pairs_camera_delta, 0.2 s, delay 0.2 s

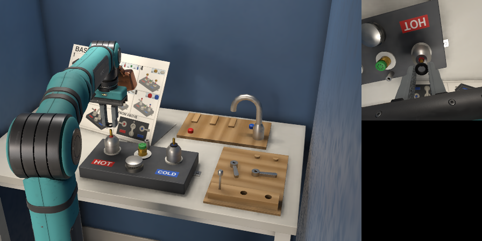R -224 5 1448, 0 88 47, -96 -13 24, 23. Camera 837, 0 -88 -47

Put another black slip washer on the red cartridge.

position x=+0 y=+21 z=+11 rotation rx=+0.1 ry=+0.0 rz=+0.0 grip=-7
